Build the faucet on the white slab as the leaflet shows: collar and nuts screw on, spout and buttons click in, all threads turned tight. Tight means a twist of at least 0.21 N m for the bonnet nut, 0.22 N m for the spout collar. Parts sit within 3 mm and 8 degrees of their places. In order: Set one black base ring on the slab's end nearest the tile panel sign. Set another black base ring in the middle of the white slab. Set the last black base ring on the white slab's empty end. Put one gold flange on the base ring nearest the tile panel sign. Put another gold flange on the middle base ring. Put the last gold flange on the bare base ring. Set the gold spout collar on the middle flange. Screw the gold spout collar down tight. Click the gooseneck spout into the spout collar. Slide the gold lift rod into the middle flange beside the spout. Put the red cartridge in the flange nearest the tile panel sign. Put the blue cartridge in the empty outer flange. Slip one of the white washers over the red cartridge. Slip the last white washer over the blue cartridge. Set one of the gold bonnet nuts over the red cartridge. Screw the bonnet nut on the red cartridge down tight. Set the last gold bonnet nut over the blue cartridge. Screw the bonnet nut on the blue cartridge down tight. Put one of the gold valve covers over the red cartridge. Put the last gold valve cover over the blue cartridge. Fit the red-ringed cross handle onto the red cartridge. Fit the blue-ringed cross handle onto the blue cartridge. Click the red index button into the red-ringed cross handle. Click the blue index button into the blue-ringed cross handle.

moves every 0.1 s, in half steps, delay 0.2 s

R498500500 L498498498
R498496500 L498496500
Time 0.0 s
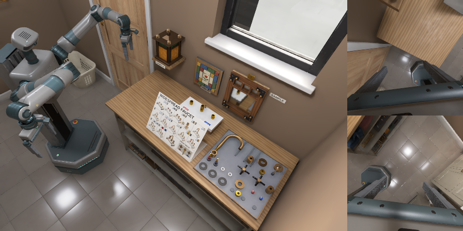C551 R341743394500600500487500401128e360690475 L419750603500600500488500401128e357697660

R498490500e502494500 L498488500e504492496
R498480498e502484500 L498478500e504482498
R496468498e502470500 L496466498e504468498
R496456498e502460500 L496454498e504458498
R496444500e502452500 L496444498e504450496
R498434500e500446500 L498434500e503444494
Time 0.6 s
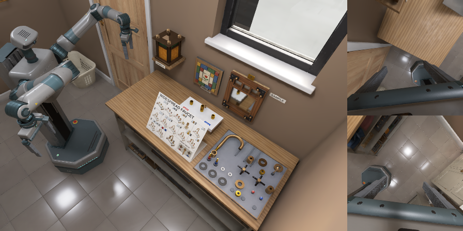C551 R341740394500600500487500401128e360688475 L419747603500600500488500401128e357694660

R498432500e500444500 L498432498e505442493
R498434498e500444500 L498432498e505442493
R498438498e502446500 L498436498e505444495
R498442498e502446500 L498440500e504444496
R498444498e502448500 L498444500e504446498
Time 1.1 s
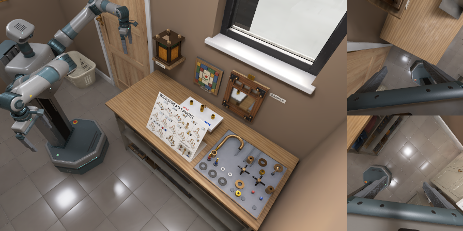C551 R341727394500600500487500401128e360677475 L419735603500600500488500401128e357683660

R498444498e502448500 L498442500e504444496
R496444500e502448500 L496444498e504446496
R496446500e502450500 L496444498e504446496
R496446500e502450500 L496446498e506448497
R498444498e502448500 L498442500e505446495
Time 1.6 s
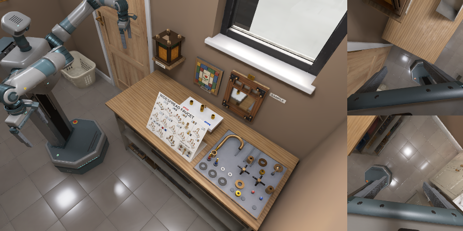C551 R341715394500600500487500401128e360663475 L419722603500600500488500401128e357670660

R498444498e504448500 L498442500e506446497
R498442498e504446500 L498440500e505444495
R498440500e502446500 L498440498e505444495
R498442500e502448500 L496442498e505444495
R498442500e502448500 L496442498e504446496
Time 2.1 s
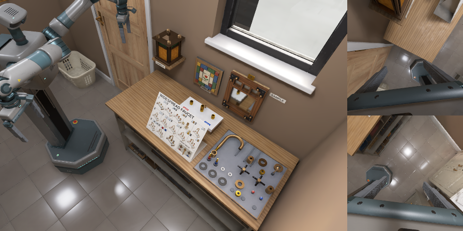C551 R341704394500600500487500401128e360652475 L419711603500600500488500401128e357659660

R496444498e502448500 L496442498e504446496
R496444498e502448500 L498442500e505446495
R496446498e504448500 L498444500e505446495
R498442498e504446500 L498440498e505444495
R498442500e504446500 L498440498e505442495
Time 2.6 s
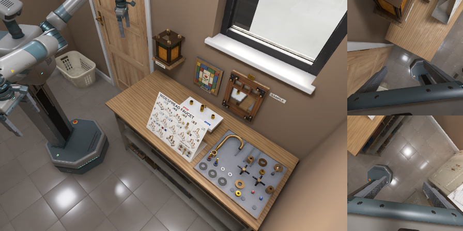C551 R341694394500600500487500401128e360643475 L419701603500600500488500401128e357650660

R498440500e502444500 L496438498e505442495
R496442500e502446500 L496442498e504444496
R496446498e504450500 L496446500e504446498
R496456498e506454501 L498454500e506450499
R498466498e506466501 L498466500e506462497
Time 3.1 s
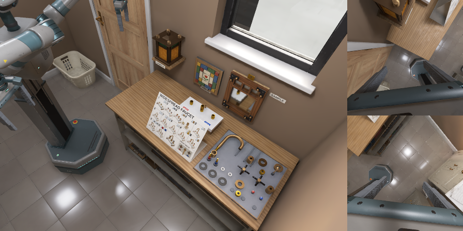C551 R341683394500600500487500401128e360632475 L419690603500600500488500401128e357639660

L498480498
hold
hold
hold
hold
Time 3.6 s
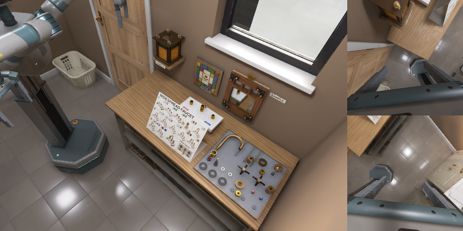C551 R342678394500600500487500401128e360625475 L419685603500600500488500401128e357632660

hold
B500498502
B500494505
B501489508
B501485511
B501481514
B501477517
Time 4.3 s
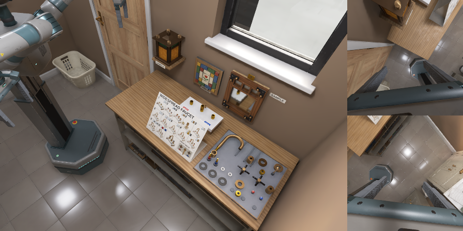C551 R343678393500600500489500401128e361625474 L418685603500600500489500401128e355632659

B502473519
B502470522
B502466525
B502462529
B503459531
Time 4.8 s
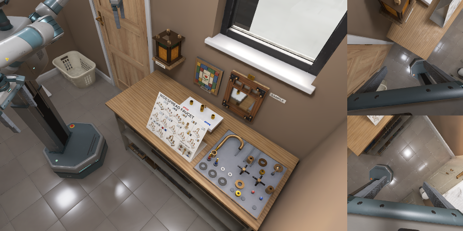C551 R353678385500600500496500400128e365625466 L413685600500600500496500400128e345632651

B503455533
B504452535
B504448539
B505446541
B504442543
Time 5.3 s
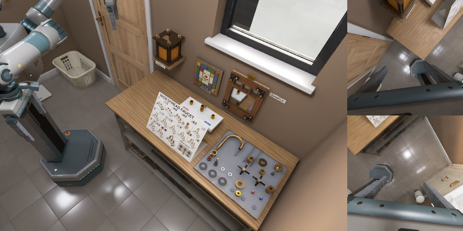C551 R368678376500600500506500400128e371625458 L405685596500600500506500400128e333632640

B505440545
B505437547
B506435549
B506432550
B506430552
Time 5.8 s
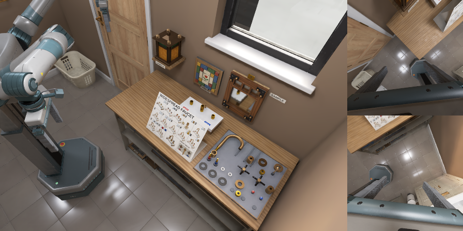C551 R393678365500600500522500402128e383625447 L395685588500600500522500402128e317632620

B506429553
B507427555
B507425556
B507424557
B507423558
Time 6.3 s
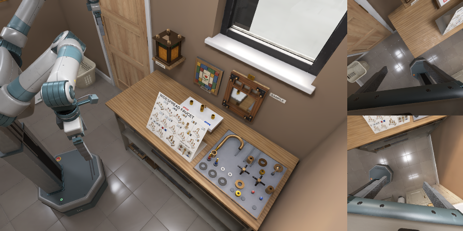C551 R424678357500600500540500408128e399625436 L384685576500600500540500408128e302632593

B508422559
B508421559
B508420559
B507420559
B507420560
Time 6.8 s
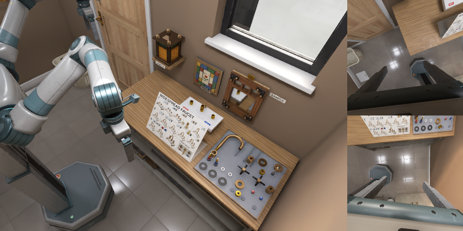C551 R460678355500600500558500419128e419625427 L375685561500600500558500419128e291632561

B508420560
B508420560
B508421559
B507422558
B507423558
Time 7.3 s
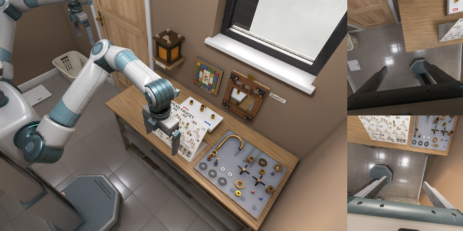C551 R496678360500600500574500433128e441625422 L369685544500600500574500433128e287632526

B507424557
B507426556
B507427554
B507429553
B506430552
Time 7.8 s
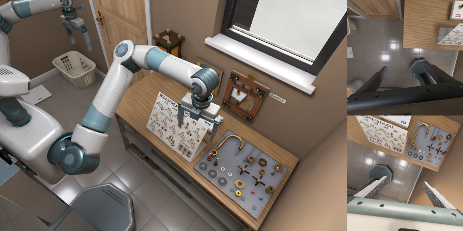C551 R529678373500600500586500450128e462625423 L367685527500600500586500450128e291632492

B506432551
B505435549
B505438547
B505440545
B505442543
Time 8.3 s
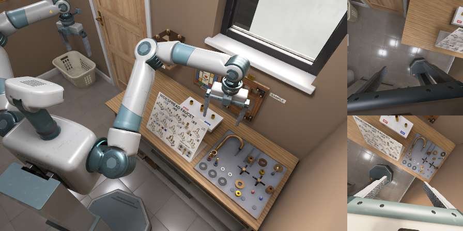C551 R557678391500600500594500466128e481625427 L369685511500600500594500467128e300632463

B505446540
B504449538
B504452536
B503455534
B503459530
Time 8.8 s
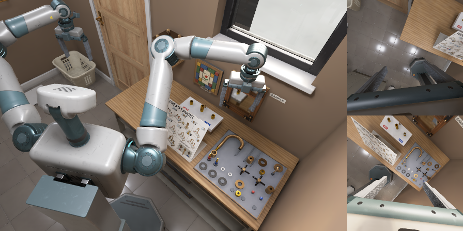C551 R576678409500600500598500481128e496625432 L372685499500600500598500481128e311632441

L498498496 B502463528
B502467525
B502470523
B502473519
B501477517
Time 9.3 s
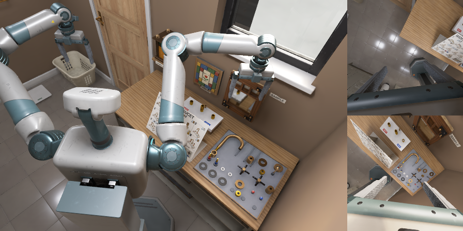C551 R588678423500600500600500492128e506625438 L375685491500600500600500492128e321632426

B501482513
B501486511
B500490507
B500494505
hold
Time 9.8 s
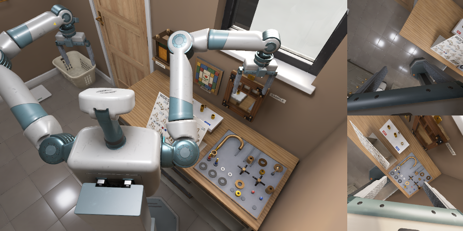C551 R594678431500600500600500497128e511625441 L378685487500600500600500498128e327632419

hold
hold
hold
hold
hold
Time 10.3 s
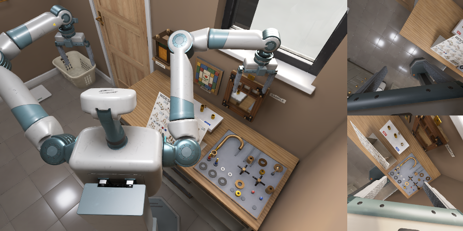C551 R594678432500600500600500498128e511625442 L377685486500600500600500499128e327632418

R502502496 L502500496
R502512498e500518502 L502512496e504514506
R500530498e500534502 L500528498e504532506
R500546498e500552504 L500546498e504548506
R500556498e500560504 L500554498e504556506
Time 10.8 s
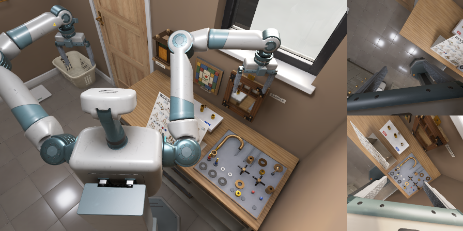C551 R594679432500600500600500498128e511627442 L377686486500600500600500499128e327633418

R502552498e500558502 L502552498e504556506
R502538496e500544500 L502538496e506544506
L502518496
hold
hold
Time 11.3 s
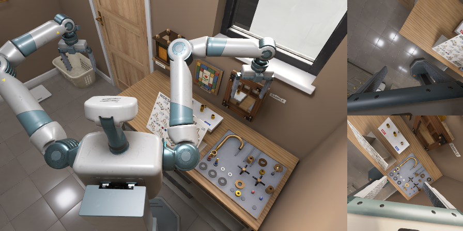C551 R594688432500600500600500498128e511635442 L377695486500600500600500499128e327642418

hold
hold
hold
Re506526516
Re512548528
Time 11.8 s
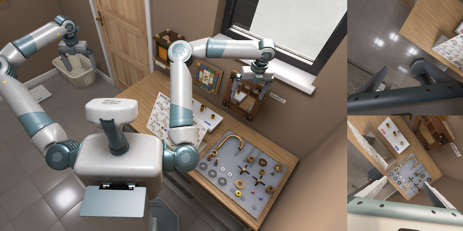C551 R594689432500600500600500498128e511636442 L377696486500600500600500499128e328643418

Re520568538
Re526576540
Re528576538
hold
hold
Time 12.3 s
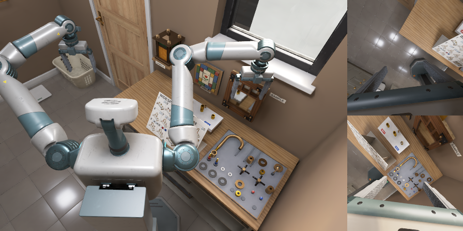C551 R594689432500600500600500498128e514644446 L377696486500600500600500499128e328643418

hold
hold
hold
hold
hold
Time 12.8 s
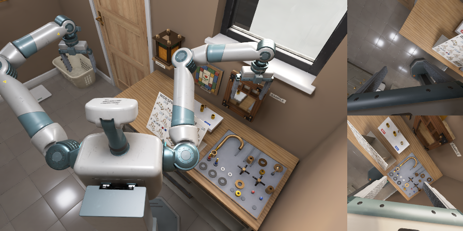C551 R594689432500600500600500498128e516650449 L377696486500600500600500499128e327643418

E495501
E476507
E445516
E410527
E380536
E361542
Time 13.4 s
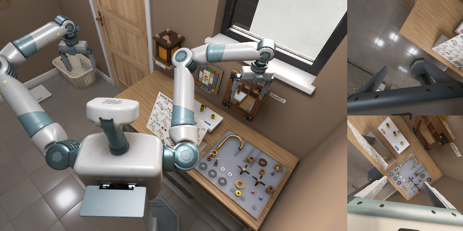C551 R594689432500600500600500498128e517650449 L377696486500600500600500499128e327643418

E356543
E367540
L500498497 E391532
E426522
hold
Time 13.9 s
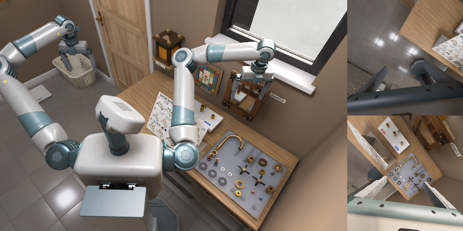C551 R594689432500600500600500498128e517650449 L377696486500600500600500499128e327643418

hold
hold
hold
hold
hold
R500500496500496500460
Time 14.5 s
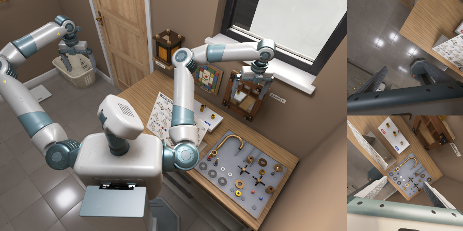C551 R594689432500600500600500498128e516650449 L377696486500600500600500499128e327643418

R494500487502478501460e484482492
R486508477502458501460e475472487
R480540468504440500480
R475578461504428500500
R471612456504416500500
R467628451503406502500
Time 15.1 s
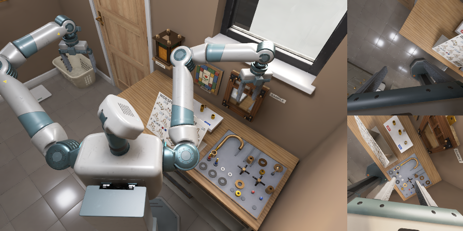C551 R592691430500600501599500516068e514646447 L377696486500600500600500499128e327643418

R465632447503396502500e477510502
R463632442502390504500e487504501
R463632439502388504500e497504501
R459632437502386504500
R459630437501386506500
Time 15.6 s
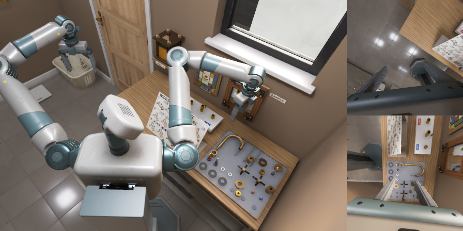C551 R586714421497600503570500571068e509648448 L377696486500600500600500499128e328643418

R461630438500388504500
R470634450500408504500
R478638463499434502500
R489642479499464502500e535586531
R496646488
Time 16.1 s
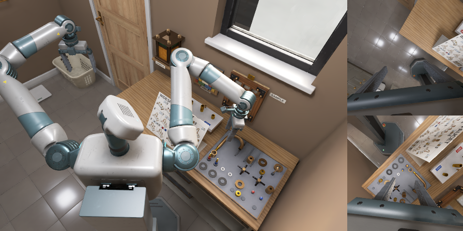C551 R578741410492600500503500600068e513651449 L377696486500600500600500499128e328643418

R500646493
R501646494
R500632496
R500614496e518594513
R499584497
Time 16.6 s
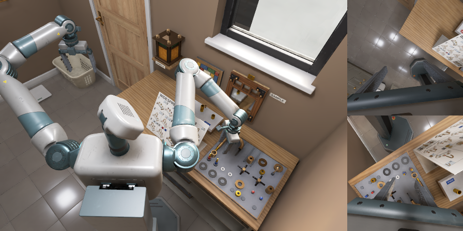C551 R576772407491600498487501599068e522675456 L377696486500600500600500499128e327643418

R499554497
R499528497
hold
hold
hold
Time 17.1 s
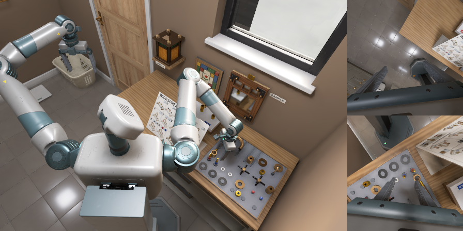C551 R576786407491600498487501599068e523684457 L377696486500600500600500499128e327643418

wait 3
R502498497
hold
hold
R502498497e509484496
Re523452493
Re542424486
Re549408481
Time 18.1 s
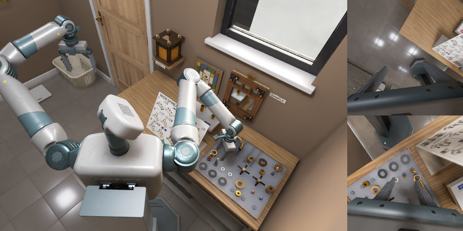C551 R576787407491600498487500599068e524684457 L377696486500600500600500499128e327643418

Re555406476
Re558408470
Re561412467
Re551430471
hold
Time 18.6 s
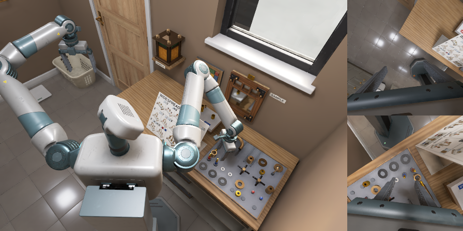C551 R577787407491600499487500599068e534668453 L377696486500600500600500499128e327643418

hold
hold
hold
hold
hold
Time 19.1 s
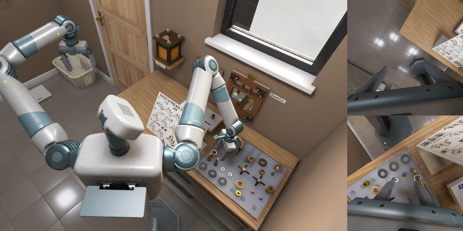C551 R577787407491600499487500599068e541659449 L377696486500600500600500499128e327643418

R496494491500486500500
R493492484501470498500
R491502476501454498500
R489518469502442497500e479540518
R485540460502424497500e477578526
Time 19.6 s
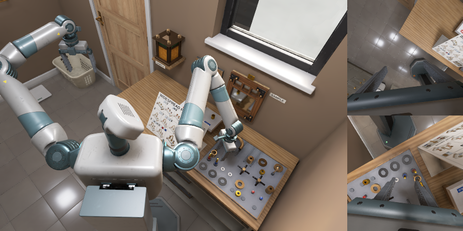C551 R576786406492600498478500598068e540659450 L378696486500600500600500499128e327643418

R481558455503406495500e470612529
R479568447505392496500e461648532
R477570446505384496500e454664525
R477566443507380497500e452672517
R477562446507384497500e450672504
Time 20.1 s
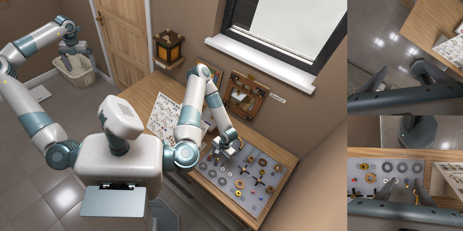C551 R572797397497600497424500565068e534682456 L377696486500600500600500499128e327643418

R482562453507402497500e445670494
R486560465506426499500e441658485
R492552479503454499500e443626481
R495540490e455588481
R498524496e470548488
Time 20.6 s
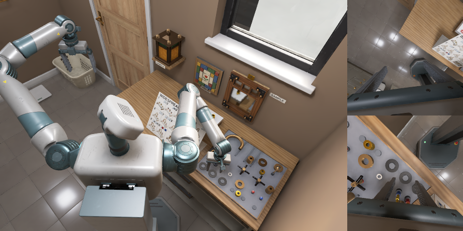C551 R568808390500600499401500510068e526709456 L377696486500600500600500499128e327643418

hold
hold
hold
hold
R501512498e484522492
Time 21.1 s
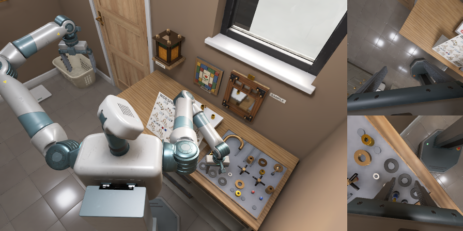C551 R568812389500600499400500504068e520721454 L377696486500600500600500499128e328643418

R501524498e470546484
R501532498e469552481
R501530498
R501522498503500499500
hold
hold
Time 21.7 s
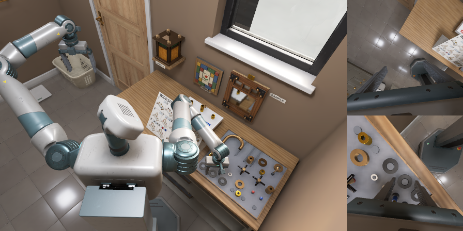C551 R568816389500600499400500504068e516728451 L377696486500600500600500499128e328643418

hold
hold
R501498498500500500460
R501498498500500500460
R501498498500500500460
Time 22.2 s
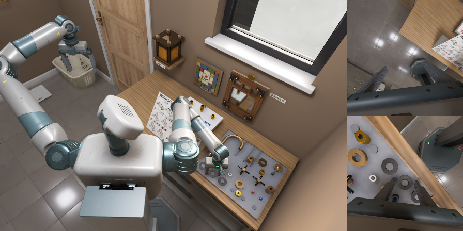C551 R568818389500600500400500504068e516729451 L377696486500600500600500499128e328643418

R501500498500500500490
R501500498500500500490
R501500498500500500490e520470510
Re545442519
Re566420522
Re574412520
Re580410515
